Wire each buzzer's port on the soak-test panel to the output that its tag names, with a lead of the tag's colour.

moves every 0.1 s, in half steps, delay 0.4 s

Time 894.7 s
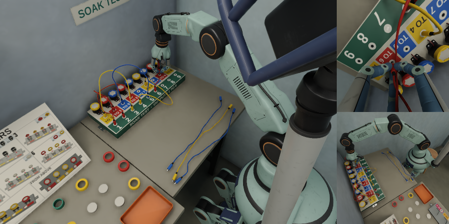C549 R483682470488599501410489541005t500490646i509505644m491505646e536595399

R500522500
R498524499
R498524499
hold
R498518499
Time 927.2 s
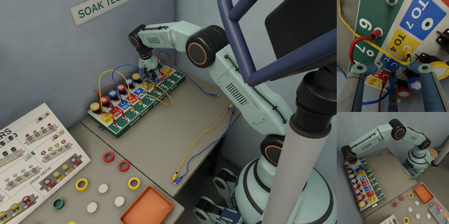C549 R475686459512599512423502564034t500476646i522512646m477513646e526598392

R500472500490500511500i503502500
R502460501487500513500i496497498
R502466501488500511500i494496498
R501476503490500509500
R499488502
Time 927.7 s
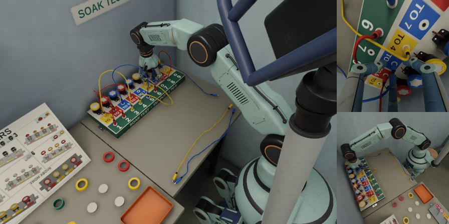C549 R475683459508599509423501564041t500476646i529518649m477513646e527597392

R500496500497500501500i498499500
hold
hold
hold
R500496500
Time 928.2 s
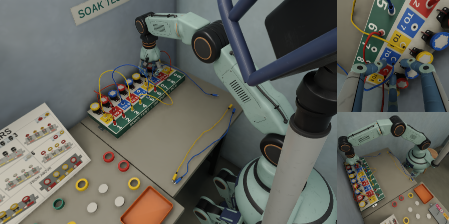C549 R475676459500600501423500564036t500476646i524514647m477513646e530595394

R500492500
R500488500
R500488500
R500488500
R500490500
R500490500
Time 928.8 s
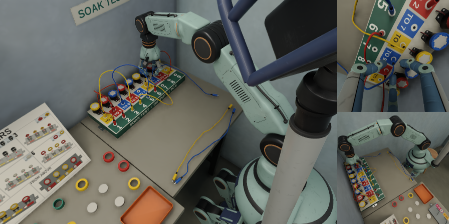C549 R475675459501600500423500564036t500476646i523514647m477513646e530595394

R500488500
R500488500
R500490500
R500490500
R500490500
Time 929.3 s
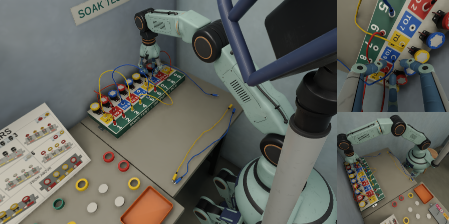C549 R475672459501600500423500564036t500476646i523514647m477513646e531594393

R500488500
R500488500
R500490500
R500490500
R500488500
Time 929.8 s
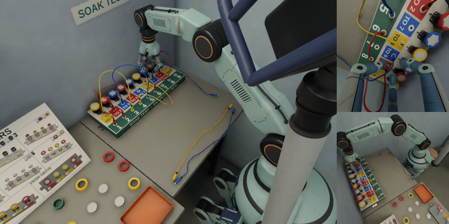C549 R475669459501600500423500564036t500476646i523514647m477513646e531593393

R500488500
R500490500
R500490500
R500488500
R500488500
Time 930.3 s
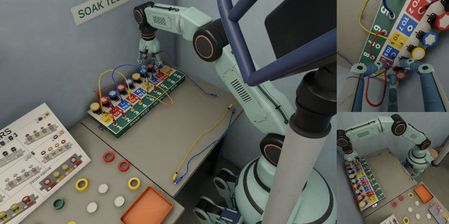C549 R475666459501600500423500564036t500476646i523514647m477513646e531593393

R500490500
R500488500
R500488500
R500488500
R500490500
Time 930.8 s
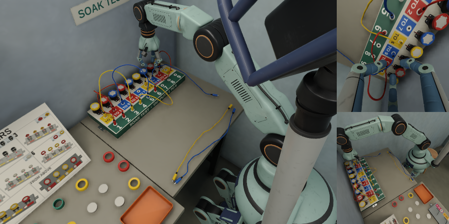C549 R475663459501600500423500564036t500476646i523514647m477513646e531593393

R500490500
R500488500
R500488500
R500490500
R500490500
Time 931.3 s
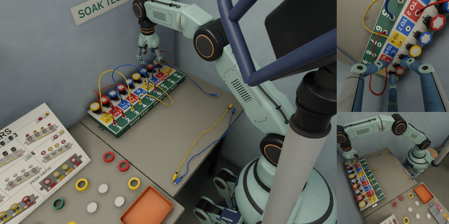C549 R475660459501600500423500564036t500476646i523514647m477513646e531592393

R500488500
R501488498
R500490500
R498490499
R500490500
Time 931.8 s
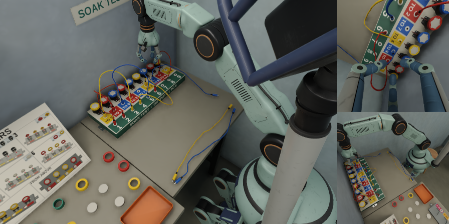C549 R475657459501600500423500564036t500476646i523514647m477513646e531592392

R500488500
R500488500
R500490500
R500490500
R500488500
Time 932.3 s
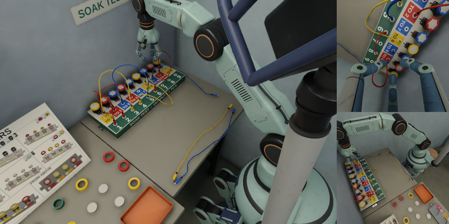C549 R475654459501600500423500564036t500476646i523514647m477513646e531592392

R500488500
R500488500
R500490500
R500490500
R500490500
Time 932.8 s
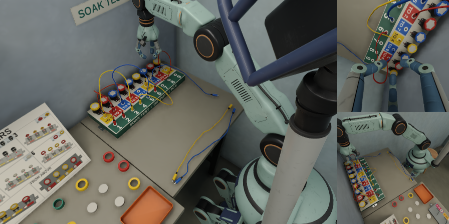C549 R475651459501600500423500564036t500476646i523514647m477513646e531592393

R500488500
R500488500
R500490500
R500490500
R500490500
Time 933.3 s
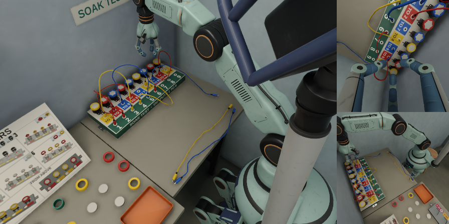C549 R475648459501600500423500564036t500476646i523514647m477513646e531593393

R500490500
R500490500
R500494500
R500498500
hold
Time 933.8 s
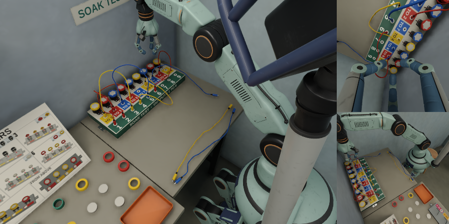C549 R475645459501600500423500564036t500476646i523514647m477513646e531593393

hold
R503492497t500486500i510505500m490506500
R506482494t500474500i520511500m480511500
R511466487500498500500t500472500i523513500m477513500
R515452480500494500500
R523440476500490500500
R532438475499488497500
